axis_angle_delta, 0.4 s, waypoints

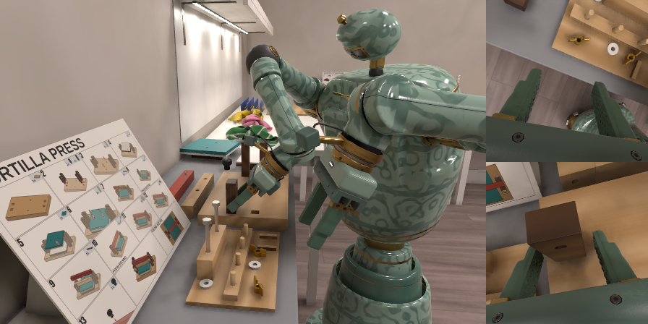R 532 -28 57, 58 -41 -71, -58 -82 0, 56. L 564 305 143, 33 -26 -91, -43 -90 10, 56. Base. Camera 884 686 397, -45 -85 -29, -88 47 -1

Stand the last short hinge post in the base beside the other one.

right position: -1.1 0.8 1.6
left position: 10.1 1.8 -6.3; rotation: -0.41 -0.88 -0.25 22.7
base: 0.0 0.0 0.0
